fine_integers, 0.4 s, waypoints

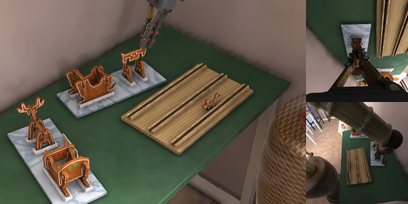R 670 26 143, 8 38 -92, -97 24 1, 6. Camera -186 1104 997, 47 -62 -63, -78 -63 4
66981,2598,14323,-17340,22108,3646,627

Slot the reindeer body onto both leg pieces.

66938,2565,14007,-17328,22063,3553,745
